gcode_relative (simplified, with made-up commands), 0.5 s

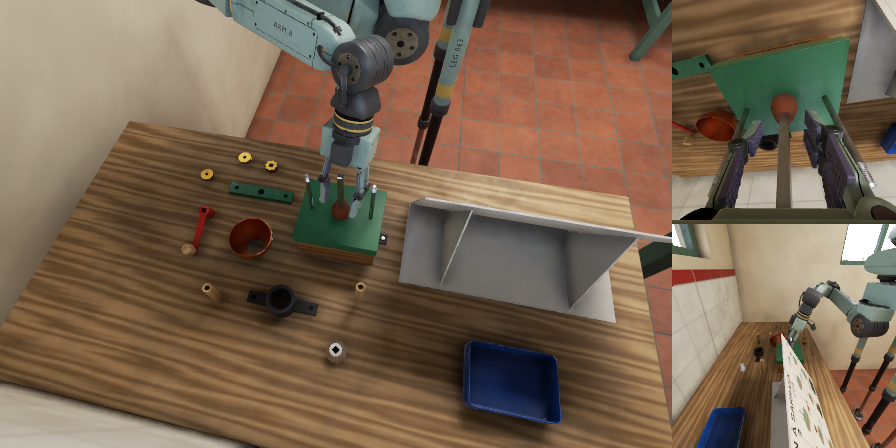R 581 -61 144, 36 -8 -93, 21 98 0, 51. Base. Camera 932 11 725, -45 -11 -89, -19 98 -2

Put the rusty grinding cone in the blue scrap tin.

G91 G1 X-0.2 Y0.0 Z-24.6
